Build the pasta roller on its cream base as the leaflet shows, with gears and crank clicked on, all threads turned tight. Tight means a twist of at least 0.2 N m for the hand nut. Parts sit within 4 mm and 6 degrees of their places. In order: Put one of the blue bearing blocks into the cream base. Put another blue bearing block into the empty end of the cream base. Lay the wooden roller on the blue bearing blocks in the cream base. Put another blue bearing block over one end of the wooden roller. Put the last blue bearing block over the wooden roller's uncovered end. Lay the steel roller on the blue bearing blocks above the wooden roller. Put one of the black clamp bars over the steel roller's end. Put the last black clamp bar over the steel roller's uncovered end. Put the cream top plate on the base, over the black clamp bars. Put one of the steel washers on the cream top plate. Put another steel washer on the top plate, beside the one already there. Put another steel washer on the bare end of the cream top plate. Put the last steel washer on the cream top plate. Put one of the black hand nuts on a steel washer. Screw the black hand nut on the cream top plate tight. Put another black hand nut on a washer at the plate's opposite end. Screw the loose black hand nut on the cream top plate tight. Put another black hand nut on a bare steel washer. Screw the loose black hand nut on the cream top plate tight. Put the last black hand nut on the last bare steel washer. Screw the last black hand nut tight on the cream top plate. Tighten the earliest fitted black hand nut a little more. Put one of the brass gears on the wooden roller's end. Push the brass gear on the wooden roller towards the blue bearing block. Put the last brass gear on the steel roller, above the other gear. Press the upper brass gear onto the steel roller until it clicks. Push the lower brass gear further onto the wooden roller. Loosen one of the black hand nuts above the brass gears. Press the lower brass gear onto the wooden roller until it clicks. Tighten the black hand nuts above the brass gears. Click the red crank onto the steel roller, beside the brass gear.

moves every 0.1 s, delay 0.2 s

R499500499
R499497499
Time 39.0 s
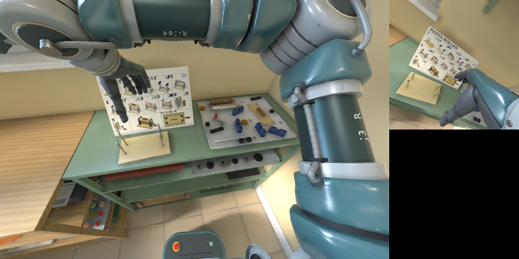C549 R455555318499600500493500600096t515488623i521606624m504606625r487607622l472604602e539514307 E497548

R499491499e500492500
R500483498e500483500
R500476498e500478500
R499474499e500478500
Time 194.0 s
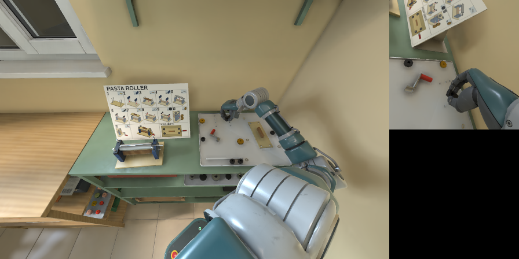C551 R541629375510599510428500570013t515534624i524562625m507561625r490542556l478541551e594603286 E461550

R449486474499482501500e498486521
R449486474499482500500e498482525
R450486474500483500500e494481528
R450486474500483501500e491479530
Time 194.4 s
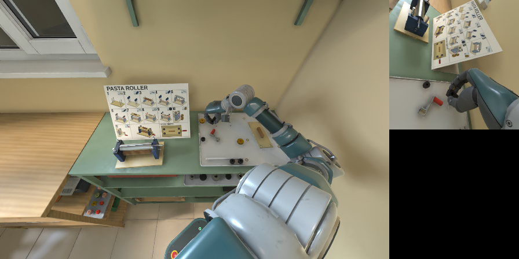C551 R519623364507599512412500548013t515534624i524562625m507561625r490542556l478541551e593598293 E461550

R451488475500485501500e489478531
R452491476500487501500e483484530
R452494476500488501500e473500528
R450495475500489501500e463518525
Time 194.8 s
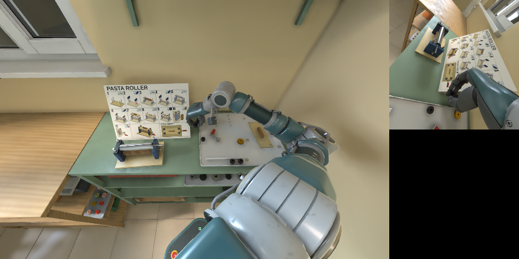C551 R497617353504599514403500525013t515534624i524562625m507561625r490542556l478541551e590588307 E461550

R449498475500491501500e454530521
R448500474500492501500
R447501473500492500500
R447501474500492500500
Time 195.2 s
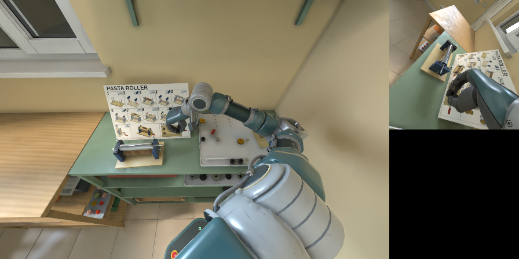C551 R476616342501599514400500509013t515534624i524562625m507561625r490542556l478541551e574594317 E461550

R449502475500493501500
R453503476500494501500
R466507481501495500500
R480512489
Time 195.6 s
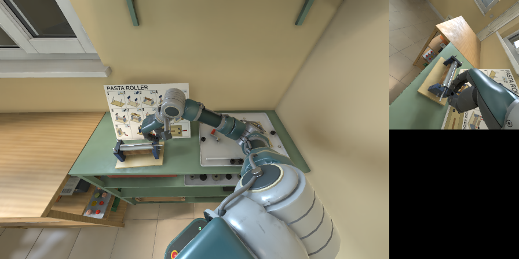C551 R454617331500599514400500497013t515534624i524562625m507561625r490542556l478541551e551605323 E461550

R492510495500499501500
hold
hold
hold
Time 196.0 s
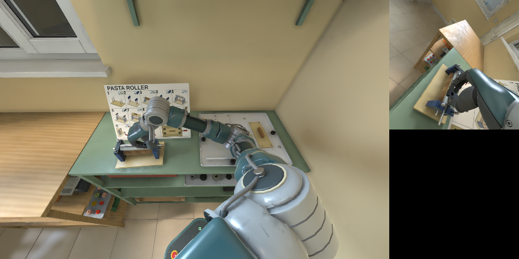C551 R444621326499599514400500493013t515534624i524562625m507561625r490542556l478541551e541608323 E461550

hold
R500500498m499489495r500501499l500501500
hold
hold
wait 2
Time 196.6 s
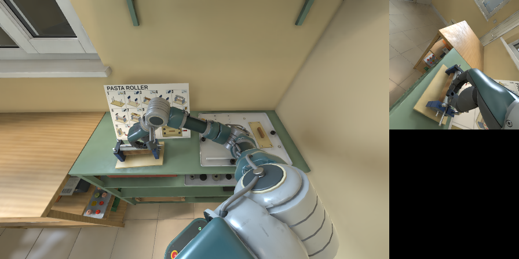C551 R444621325499599514400500493013t515533624i524562625m507561625r490543556l478542551e541609322 E461550

hold
R500500499
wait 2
R500499499
R502499499
R504500499501499500500
R505500499
R506500499502499501500
R506500499502499501500
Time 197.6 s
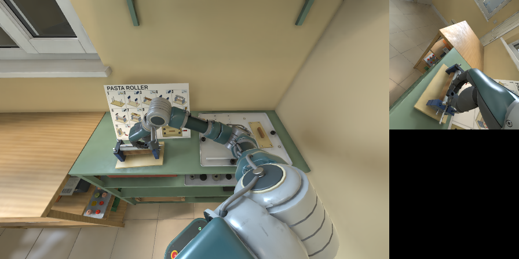C551 R445621326499599514400500492013t515533624i524562625m507561625r490543556l478542551e542608322 E461550

R506500499
R505500499501499500500
R505501499501499501500
R506501499501499501500
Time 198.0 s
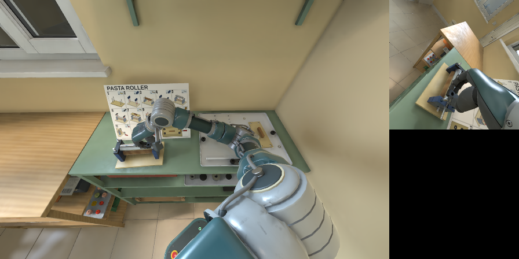C551 R447621326497599516400499491013t515533624i524562625m507561625r490543556l478542551e546608322 E461550

R506500499502499500500
R505499499502499500500
R504501500501499500500
R502503501
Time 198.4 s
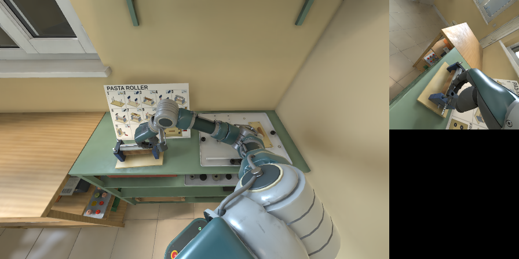C551 R450622326496598518401498489013t515533624i524562625m507561625r490543556l478542551e549607321 E461550

R499504501
R498503500
R499503499
R500504498
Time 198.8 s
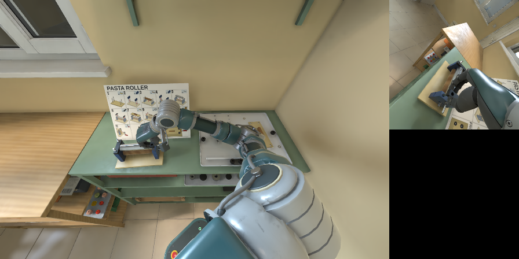C551 R450623327496598519401498488013t515533624i524562625m507561625r490543556l478542551e550607321 E461550

R501503498
R500502498
hold
hold
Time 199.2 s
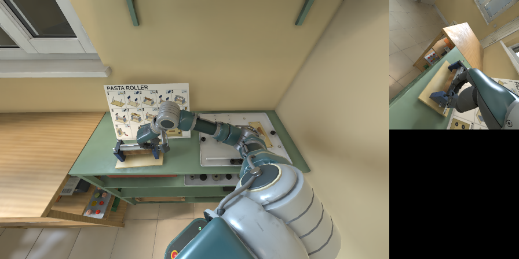C551 R450624327496598519401498488013t515533624i524562625m507561625r490543556l478542551e551608321 E461550

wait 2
R500500498
R500501498
R500503498
R500505498
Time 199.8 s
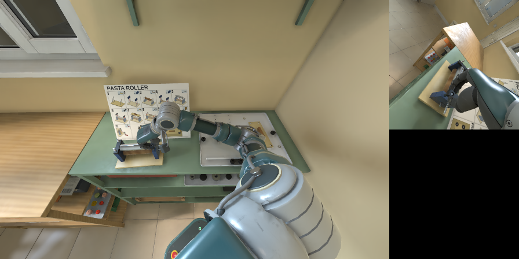C551 R450625327496598519401498488013t515533624i524562625m507561625r490543556l478542551e551608320 E461550

R500505498
R500505498
R500505498
R500499499
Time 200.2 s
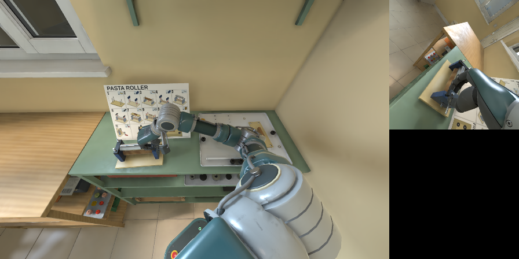C551 R450626327496598519401498488013t515533624i524562625m507561625r490543556l478542551e552608320 E461550

R500498498500500500500
hold
hold
hold
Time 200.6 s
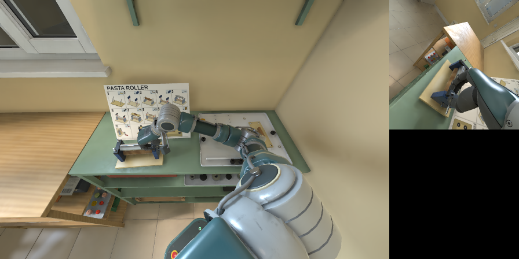C551 R450627327496598519401498488013t515533624i524561625m507561625r490543556l478542551e552608320 E461550

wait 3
R500500499
R500501499
R500503499
R500505499
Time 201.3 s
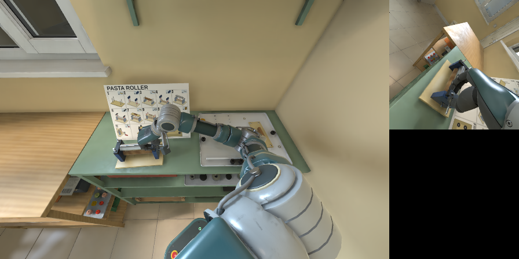C551 R450627327496598519401498488013t515533624i524561625m507561625r490543556l478542551e552608319 E461550

R500505499
R500505498
R500505498
hold
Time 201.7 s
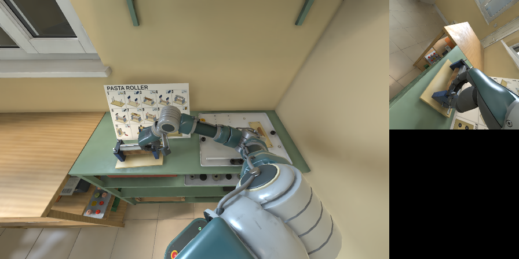C551 R450629327496598519401498488013t515533624i524561625m507561625r490543556l478542551e552609319 E461550

R499501498
hold
hold
hold
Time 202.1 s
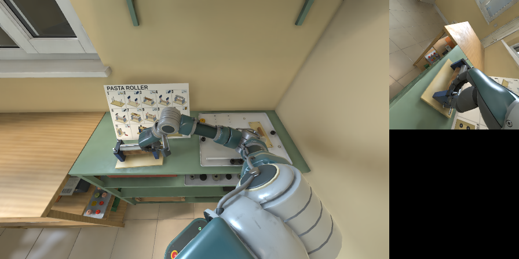C551 R450630327496598519401498489013t515533624i524561625m507561625r490543556l478542551e552609318 E461550

hold
hold
R499499498
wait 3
Rt500510497i499495499m500494497
Rt500502500i500499500m500499500
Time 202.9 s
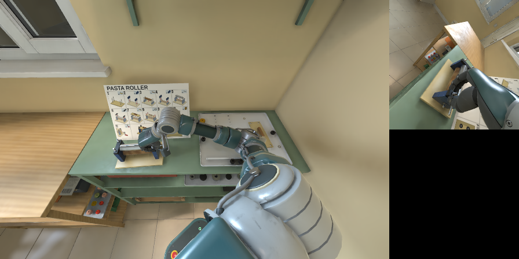C551 R450630327496598519401498489013t515533624i524561625m507561625r490543556l478542551e552610318 E461550

Rt500499500i500501500m500501500
Rt500499500i500502500m500502500
Rt500499500i500502500m500502500
Rt500498500i500503500m500503500
Rt500495500i500505500m500506500r500499502l501499502
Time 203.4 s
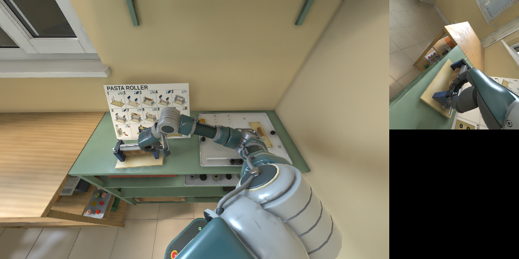C551 R450630327496598519401498489017t515531624i524563625m507562625r490543556l478542551e552610319 E461550

Rr500499503l500499502
Rt501496500r500498507l501498505
Rr500500505l501497504
R500495499r500499503l501499505
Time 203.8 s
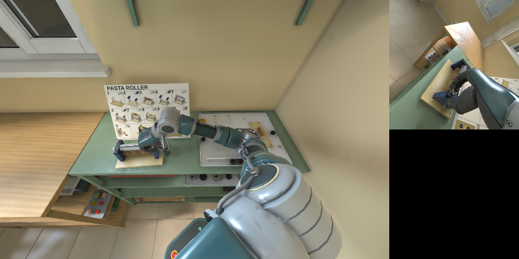C551 R450630327496598519401498488026t514527624i524568625m507568625r490542557l478541552e552610319 E461550

R500483499r500500502l500499504
R503472502500504502500r500500502l500500503
R509467510500514505500r500500502
R515468518499522507500r500500502
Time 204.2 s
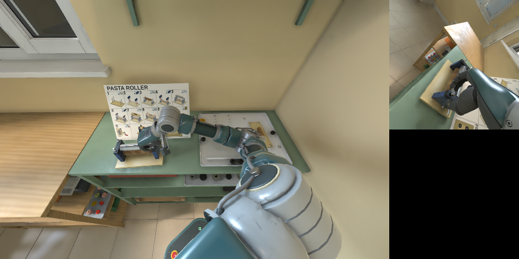C551 R450627327496598519401498488028t515525624i524569625m507569625r490541563l479539558e551609320 E461550

R519474522499526508500
R520480523498527509500
R522484524498528509500
R524486525498528509500e517502489
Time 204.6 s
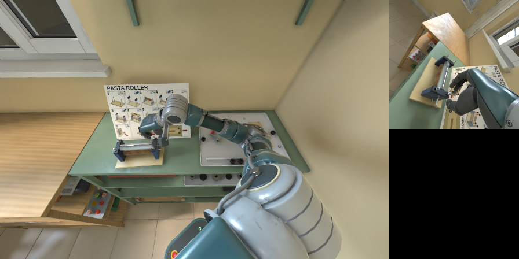C551 R455614334492598519402489517028t515525624i524569625m507569625r490541565l478539559e557605320 E461550

R526488526498528509500
R528491527497528508500
R531493528497527508500
R533495528497527509500
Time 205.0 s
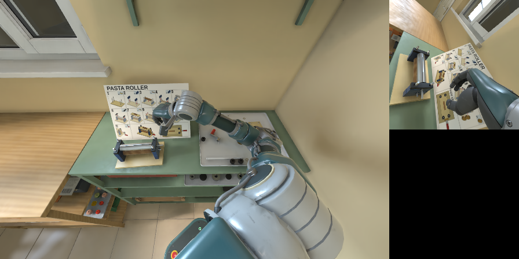C551 R466608346486597519420478555028t515525624i524569625m507569625r490541565l478539560e564606316 E461550

R536497526497528509500
R538500523496528508500
R541503521496527508500
R544505520496527508500
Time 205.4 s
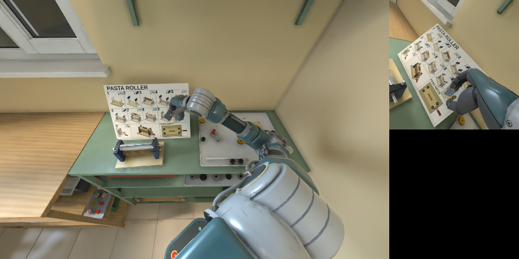C551 R480606359481596520452473583028t515525624i524569625m507569625r490541565l478539560e571607310 E461550

R546506518496528507500
R547508516496528507500
R549510513497528507500
R551513509497528507500
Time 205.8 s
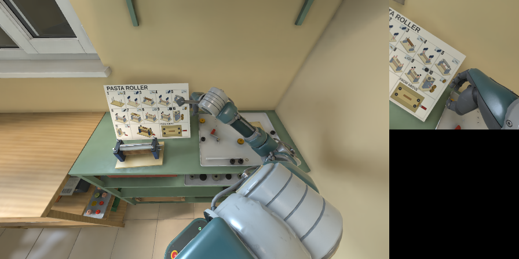C551 R499608368478595522493476597028t515525624i524569625m507569625r490541565l478539560e575611302 E461550

R553515505496528506500
R554516503496529506500
R555517501497529505500
R556518498497528505500
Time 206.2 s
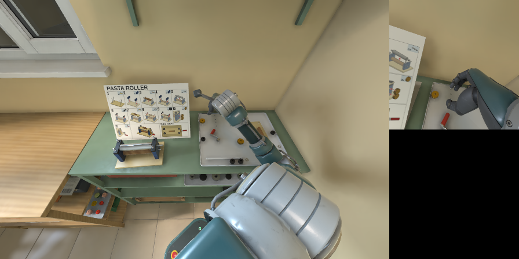C551 R521613373478594526535483592028t515525624i524569625m507569625r490541565l478539560e577617292 E461550

R556518496496527504500
R555518494497527504500
R554518491497526503500e499506483
R554518488497525502500e501505484
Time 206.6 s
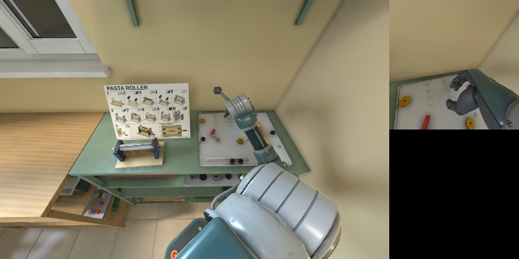C551 R546621374481594530571492570028t515525624i524569625m507569625r490541565l478539560e576623283 E461550

R554518487497525502500e500505486
R553518487497524501500e498504489
R550517488498523501500e498503492
R544514489498520501500e499502496
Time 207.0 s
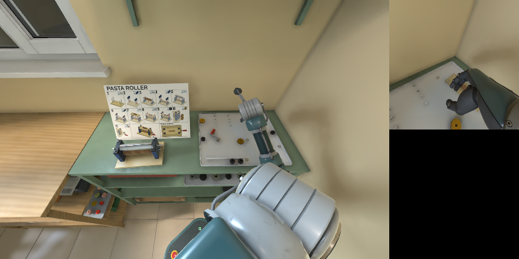C551 R571628370489594532592498539028t515525624i524569625m507569625r490541565l478539560e575625276 E461550

R533511491498516501500e500501499
R520507494499510500500
R508503497
R502500499500501499500
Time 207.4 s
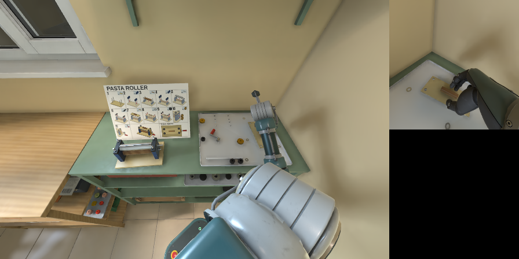C551 R590635365496595531599501510029t515525624i524569625m507569625r490541565l478539560e575626273 E461550

hold
hold
hold
hold
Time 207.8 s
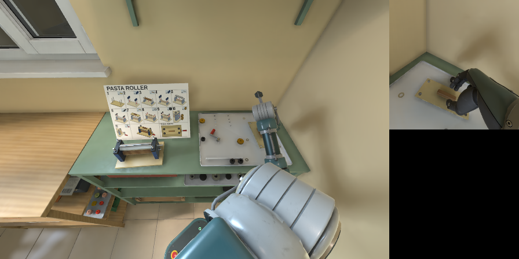C551 R593636365498595531600500506029t515525624i524569625m507569625r490541565l478539560e575626273 E461550

hold
hold
hold
R499499500
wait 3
R503508503
R506516506
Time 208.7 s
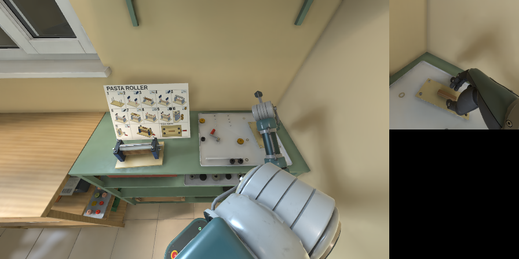C551 R592636365498595531600500506029t515525624i524569625m507569625r490541565l478539560e575626274 E461550

R506523506
R505525504t500503500i500499501m500497500
R503523502t500505500i500497501m500495500
R500518500i500496500m500495500
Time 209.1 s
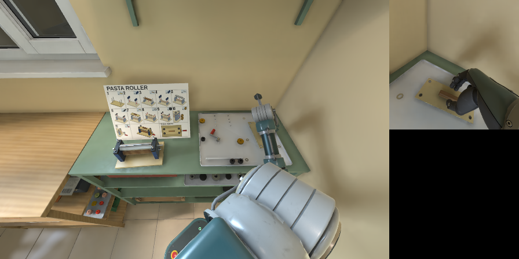C551 R594642367498595530600500506028t515525624i524569625m507569625r490541565l478539560e574627273 E461550

R499510499t500505500i500493500m500495500
Rt500504500i500494500m500495500
Rt500504500i500494500m500495500
R499499499500500501500t500504500i500493500m499500500
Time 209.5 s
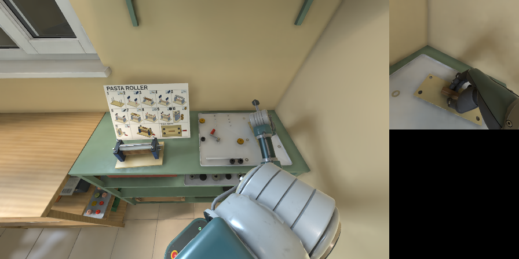C551 R595650368498595531600500507019t515530624i524564626m507563625r490541565l478539560e572629271 E461550

Rt499504500i500493500
Rt500504499i499497499m499496499
Rt501513495i498494496m500492497r500500498l501500498
R500500499t502522491i497490495m500488495r500500497
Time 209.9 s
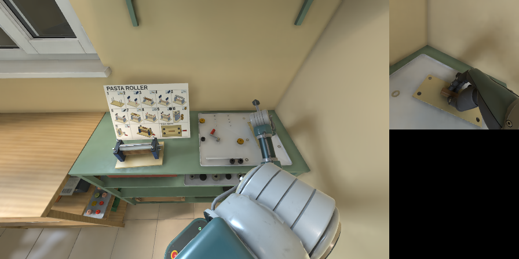C551 R595650368497595531600501506012t515533625i524559627m506561626r490541565l478539560e572629271 E461550

Rt502523491i498489495l501500497
Rr500500497
Rr500500497l501500497
R500498499i498489496
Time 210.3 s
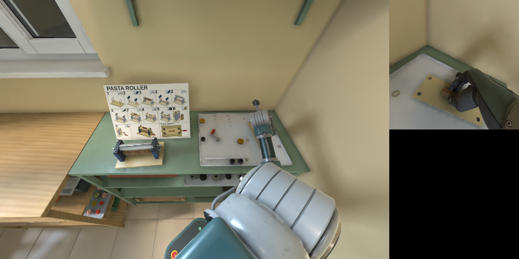C551 R595650368497595530600501507009t515535624i523558625m507559625r490541563l479539557e572629271 E461550

Rr500500497l500500498e504497500
Rl500500498
hold
Rt503522492r500501498l500501498
